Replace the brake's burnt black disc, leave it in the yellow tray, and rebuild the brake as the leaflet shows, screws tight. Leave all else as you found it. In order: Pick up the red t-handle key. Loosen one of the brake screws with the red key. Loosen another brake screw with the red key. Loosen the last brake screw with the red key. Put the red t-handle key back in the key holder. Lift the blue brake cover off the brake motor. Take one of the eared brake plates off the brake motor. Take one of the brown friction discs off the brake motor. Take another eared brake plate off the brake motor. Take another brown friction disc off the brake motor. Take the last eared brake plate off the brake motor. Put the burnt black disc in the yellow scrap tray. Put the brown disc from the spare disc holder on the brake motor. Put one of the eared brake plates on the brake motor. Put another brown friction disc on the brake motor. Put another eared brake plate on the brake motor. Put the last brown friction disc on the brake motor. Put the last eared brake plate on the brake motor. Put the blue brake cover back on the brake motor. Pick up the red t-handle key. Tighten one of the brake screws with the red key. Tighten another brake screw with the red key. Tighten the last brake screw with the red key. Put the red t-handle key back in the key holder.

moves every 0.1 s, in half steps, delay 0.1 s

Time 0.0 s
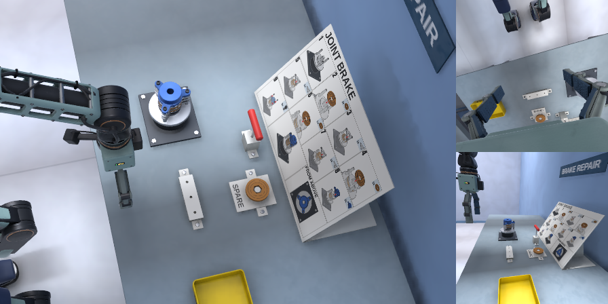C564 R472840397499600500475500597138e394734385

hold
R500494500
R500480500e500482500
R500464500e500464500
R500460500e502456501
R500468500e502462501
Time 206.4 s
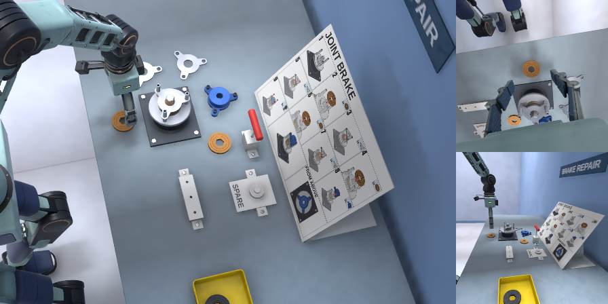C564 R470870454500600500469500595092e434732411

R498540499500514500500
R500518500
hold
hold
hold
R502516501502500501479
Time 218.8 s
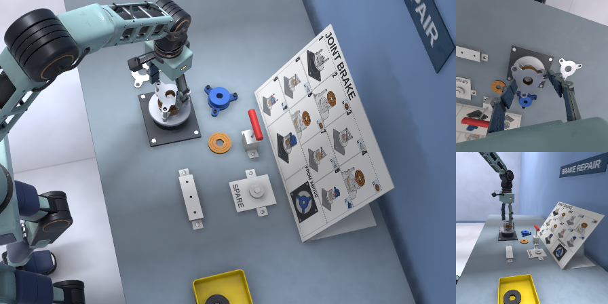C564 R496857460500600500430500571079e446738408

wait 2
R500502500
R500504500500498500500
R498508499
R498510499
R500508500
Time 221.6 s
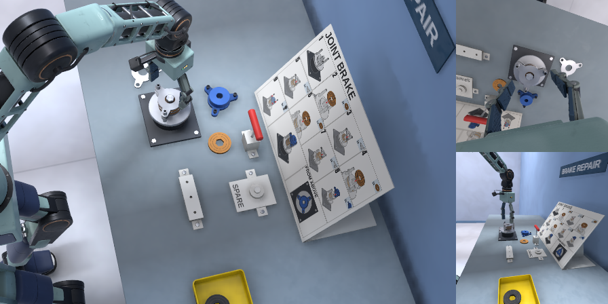C564 R498855459500600500430500571092e446737407

R579492456500524500500
R584504454500528500500
R585514452500532500500
R580530454500534500500
R572546460501532498500
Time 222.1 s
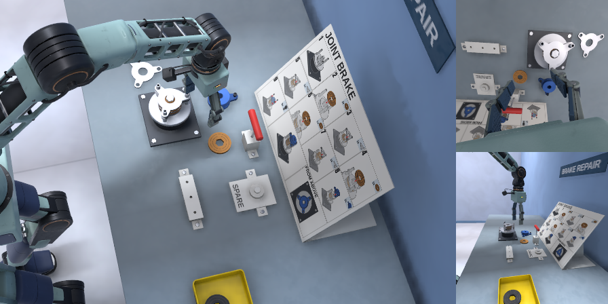C564 R518854447499600500448499585092e454743405

R548566472499530497500
R527580484499526497500
R510574497501518498500
R500554500501512498500
R498530499
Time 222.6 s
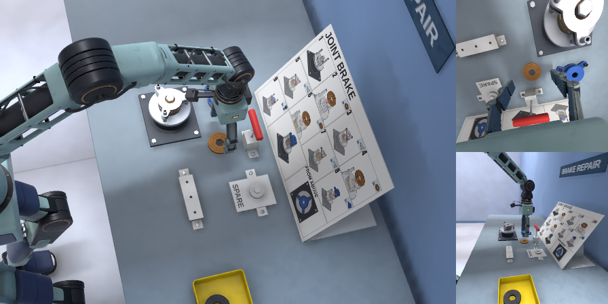C564 R530873441499600500473500596092e466755407

R500510500500502500500
R500500500
hold
R500502500500500500479
R500516500
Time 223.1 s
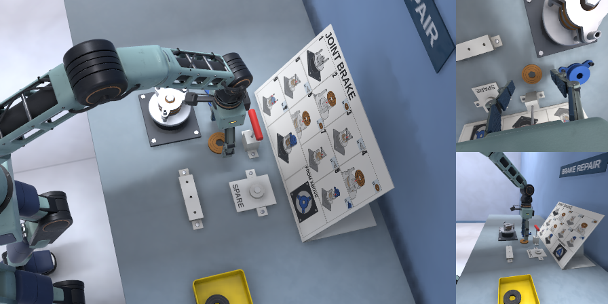C564 R530875441500600500475500597092e466755407

R500530500
R500534500
R500526500
R500520500
R499514502
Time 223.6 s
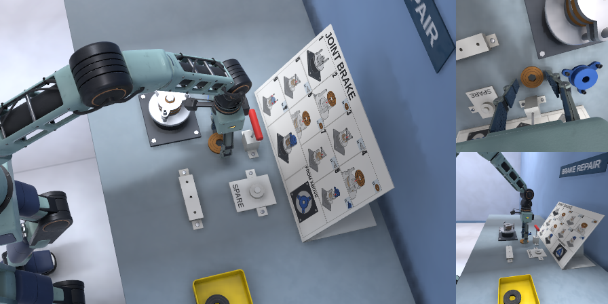C564 R530882441499600500475500597071e469758408

hold
hold
hold
R500500500500500500475
hold
hold
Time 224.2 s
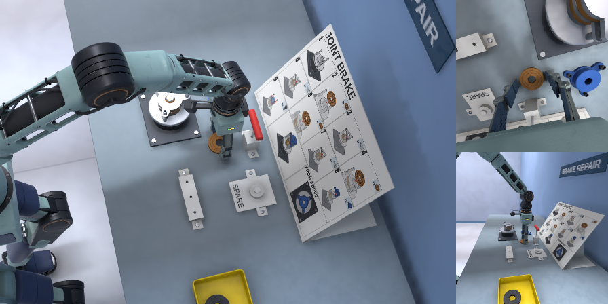C564 R530883441499600500475500597069e469759408

hold
hold
hold
hold
hold
R500488500
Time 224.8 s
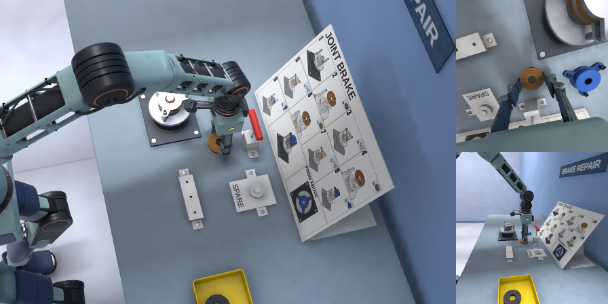C564 R530883441499600500475500597057e469759408

R500474500e493486491
R497452501e485476488
R495436502e476468489
R485420507
R471412515
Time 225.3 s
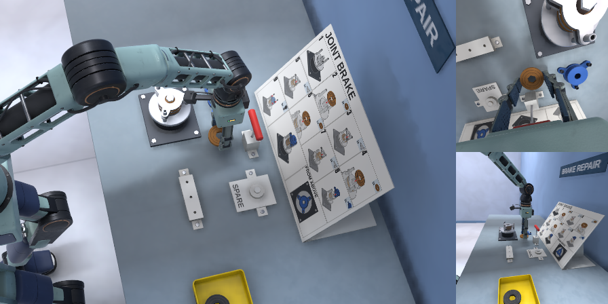C564 R529872441500600500475500597057e466754406

R455416524
R444428531
R432444537
R423458543
R417480547
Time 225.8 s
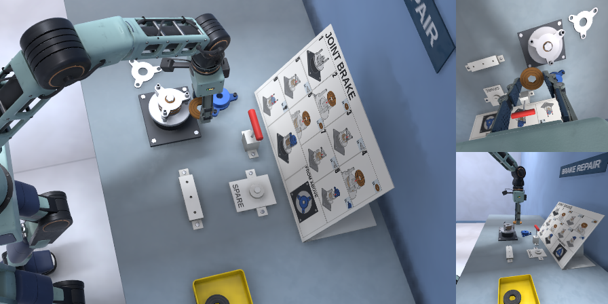C564 R514852449500600500475500597057e452741406

R420500546
R439520535
R464530519
R484530509
R496520501
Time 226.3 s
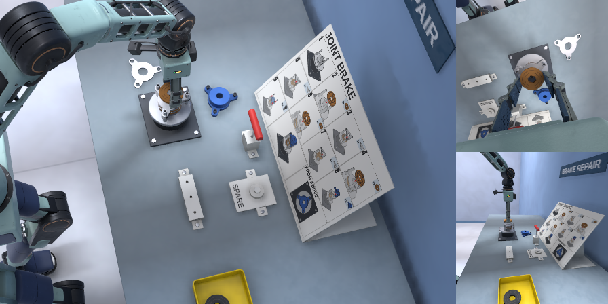C564 R498856458500600500475500597057e444737410

R500510500
hold
hold
hold
R501504498500502500500
R501512498
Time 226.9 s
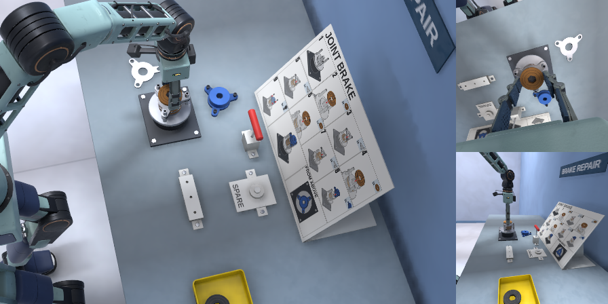C564 R498857458500600500475500597057e444737411

R500516500
R499514502
R498508499
hold
hold
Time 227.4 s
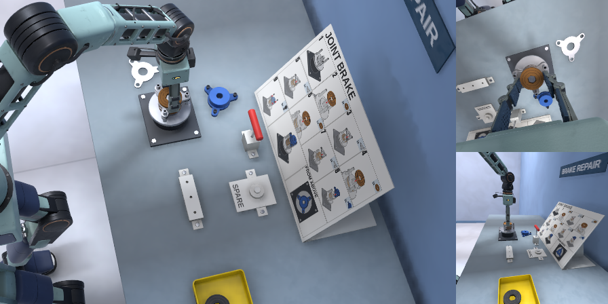C564 R498860458500600500476500597057e446738411

hold
R500502500
R500506500
hold
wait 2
R500500500500500500538
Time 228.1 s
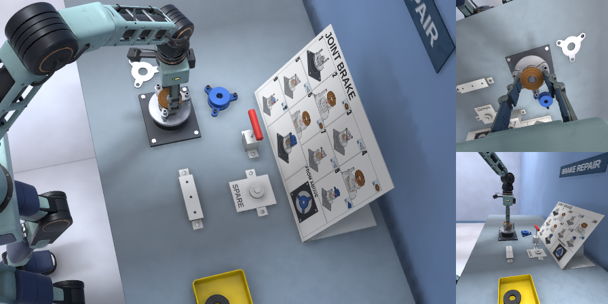C564 R498861458500600500476500597057e446739412

hold
hold
hold
hold
hold
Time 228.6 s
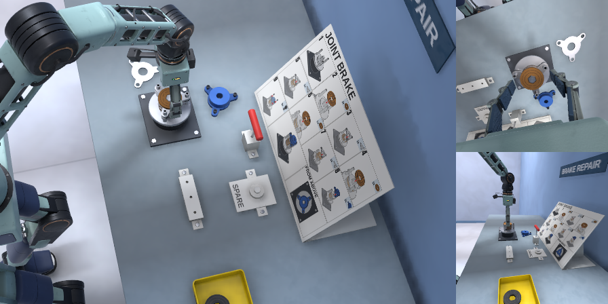C564 R498861458500600500476500597094e446739412

R500496500
R500490500
R500482500
R500478500
R493476513500498500500
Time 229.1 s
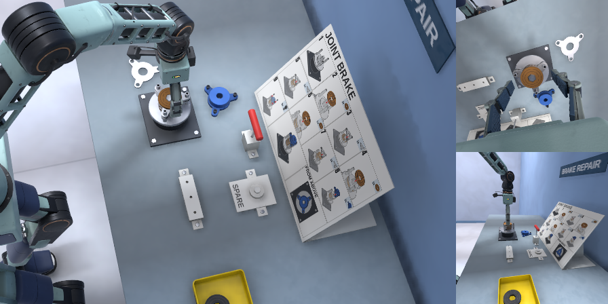C564 R498858458500600500475500597095e444737411

R482472534500494500500
R468476554500486500500
R457486572500480500500
R452500583500474500500
R451510584500470500500
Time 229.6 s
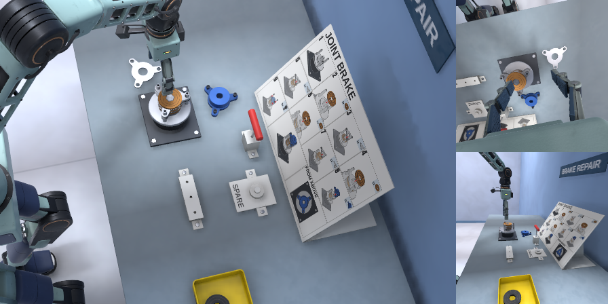C564 R489853474500600500461500592095e442738416

R452524581500466500500
R456540576500466500500
R464558559502468501500
R478578537502472501500e529538532
R490580516503478499500e532538524
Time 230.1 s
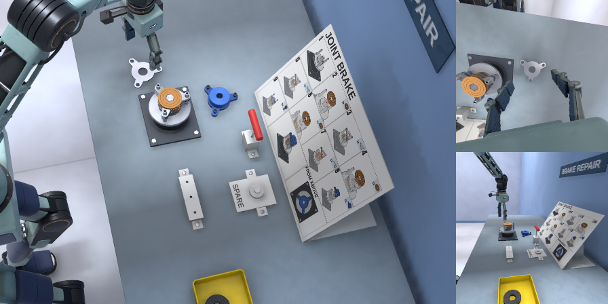C564 R479863491500600499437500578095e444744426

R499566504503484499500
R498542499500490500500
R499518497
R500504500
hold
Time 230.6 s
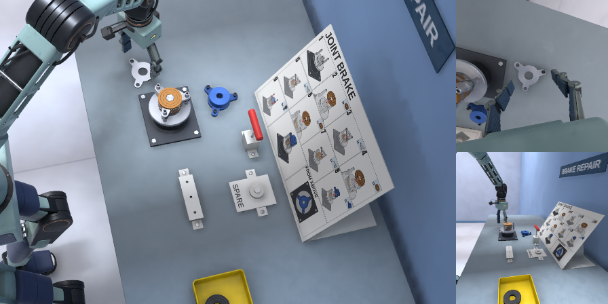C564 R478876492500600499429500571095e450751431

hold
R500516500
R500530500
R498534499500502500500
R498528499
R498520499
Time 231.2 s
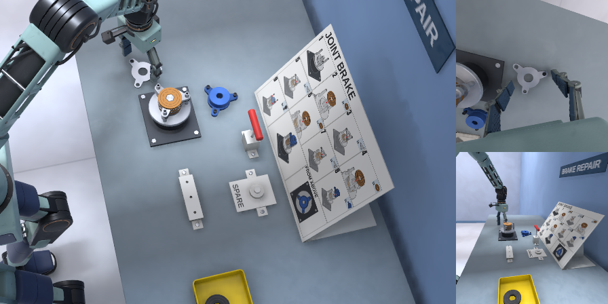C564 R478881492500600500430500572095e451753432

R499512502
R499504502
hold
hold
R500500500500500500473
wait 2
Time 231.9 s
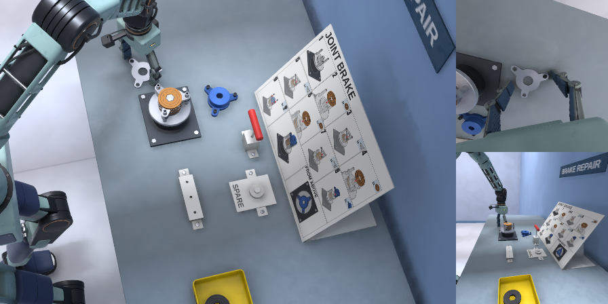C564 R478884492500600500430500572095e452755434

hold
hold
hold
hold
hold
